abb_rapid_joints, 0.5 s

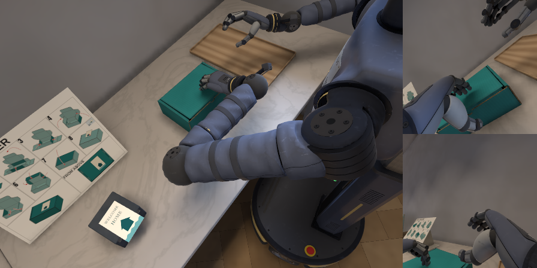R joints -4 66 -25 121 62 17 31, 484 -191 209, 46 81 -36, 72 -10 69, 58, tips 15 10 124, 21 83 125, 4 83 125, -12 84 121, -28 86 109. L joints 64 24 -98 124 1 -90 91, 461 -14 106, 36 -7 -93, -91 19 -37, 70, tips 15 -3 124, 22 -89 126, 4 -86 125, -12 -91 121, -27 -90 109. Torso joints 685. Base. Camera 115 508 811, 36 -40 -84, -86 -50 -13
T_ROB_R: MoveAbsJ [-3.6,66.1,-24.8,120.9,62.3,17.2,31.1], vmax, fine, tool0;
T_ROB_R: g_MoveTo 58.3;
T_ROB_R: Set_thumb [15.0,9.9,124.2];
T_ROB_R: Set_index [20.9,82.9,125.1];
T_ROB_R: Set_middle [4.3,83.5,125.1];
T_ROB_R: Set_ring [-12.3,83.6,121.4];
T_ROB_R: Set_little [-27.5,85.9,109.4];
T_ROB_L: MoveAbsJ [63.6,24.1,-97.7,124.3,1.1,-89.8,91.0], vmax, fine, tool0;
T_ROB_L: g_MoveTo 69.6;
T_ROB_L: Set_thumb [15.0,-3.3,124.3];
T_ROB_L: Set_index [21.8,-89.4,125.9];
T_ROB_L: Set_middle [3.9,-86.4,125.4];
T_ROB_L: Set_ring [-12.4,-91.1,121.4];
T_ROB_L: Set_little [-27.1,-90.0,108.9];
Set_torso [685.1];
Set_base [0.0,0.0,0.0];

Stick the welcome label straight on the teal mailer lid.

T_ROB_R: MoveAbsJ [-3.5,66.3,-25.1,120.7,62.1,17.7,31.6], vmax, fine, tool0;
T_ROB_R: g_MoveTo 58.5;
T_ROB_R: Set_thumb [15.1,10.0,124.2];
T_ROB_R: Set_index [20.9,83.1,125.1];
T_ROB_R: Set_middle [4.1,82.8,125.1];
T_ROB_R: Set_ring [-12.5,83.6,121.3];
T_ROB_R: Set_little [-27.8,85.9,109.1];
T_ROB_L: MoveAbsJ [69.7,36.7,-91.6,136.3,10.5,-89.5,86.7], vmax, fine, tool0;
T_ROB_L: g_MoveTo 72.7;
T_ROB_L: Set_thumb [15.0,-2.9,124.3];
T_ROB_L: Set_index [20.6,-90.5,125.8];
T_ROB_L: Set_middle [3.9,-90.0,125.4];
T_ROB_L: Set_ring [-12.4,-91.3,121.3];
T_ROB_L: Set_little [-27.8,-93.1,107.6];
